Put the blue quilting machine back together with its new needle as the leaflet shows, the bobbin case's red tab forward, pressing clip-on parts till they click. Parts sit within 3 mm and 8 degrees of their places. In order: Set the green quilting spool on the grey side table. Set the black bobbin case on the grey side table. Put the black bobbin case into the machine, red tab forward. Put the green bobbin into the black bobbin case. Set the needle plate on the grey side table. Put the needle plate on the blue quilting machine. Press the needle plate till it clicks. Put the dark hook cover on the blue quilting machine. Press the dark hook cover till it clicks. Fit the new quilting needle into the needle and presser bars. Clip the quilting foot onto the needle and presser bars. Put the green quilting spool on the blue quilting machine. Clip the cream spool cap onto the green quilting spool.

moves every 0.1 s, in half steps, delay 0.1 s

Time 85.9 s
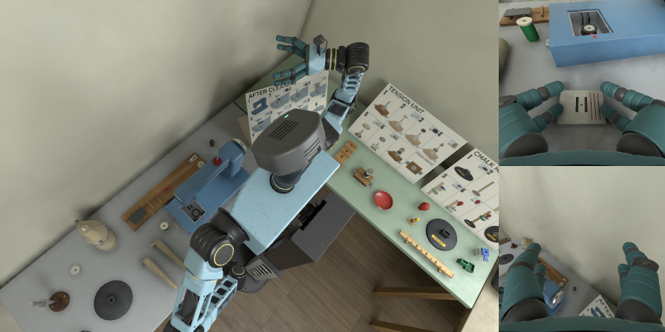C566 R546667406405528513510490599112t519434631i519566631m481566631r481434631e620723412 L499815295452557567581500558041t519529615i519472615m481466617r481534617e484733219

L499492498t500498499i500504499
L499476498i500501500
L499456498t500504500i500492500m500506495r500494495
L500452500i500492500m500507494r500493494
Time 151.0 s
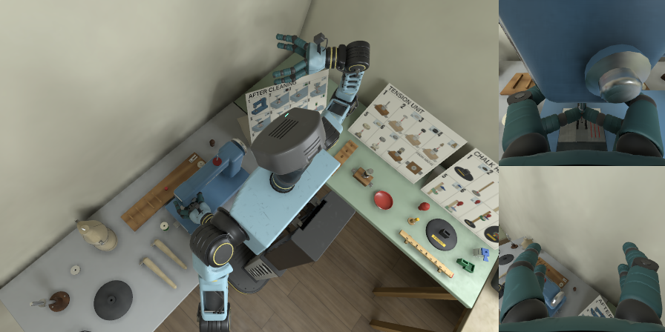C566 R546666406405528513510490599112t519434631i519566631m481566631r481434631e620722412 L472796333433535565570500572064t519542632i519463631m481492608r481508609e506746227

hold
hold
hold
hold
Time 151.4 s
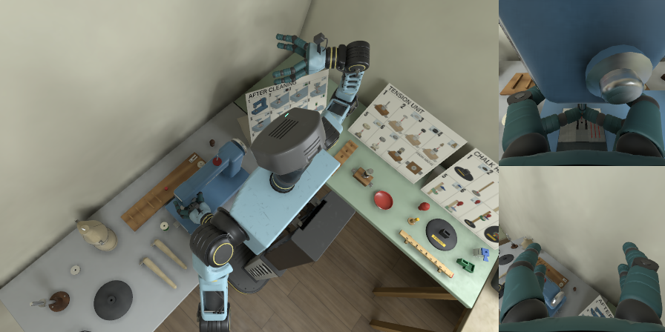C566 R546666406405528513510490599112t519434631i519566631m481566631r481434631e620722412 L472796333433535565570500572063t519542630i519463631m481492608r481508609e506746227

L500500500
L498500501
L498502501
hold
L497504499
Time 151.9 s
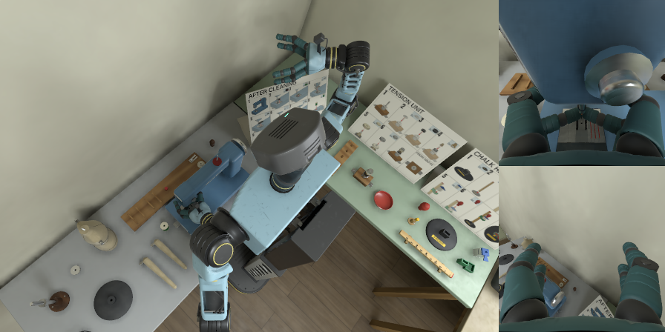C566 R546666406405528513510490599112t519434631i519566631m481566631r481434631e620722412 L472796333433535565570500572063t519542630i519463631m481493608r481508609e506746227

L499504498
L499504498
hold
hold
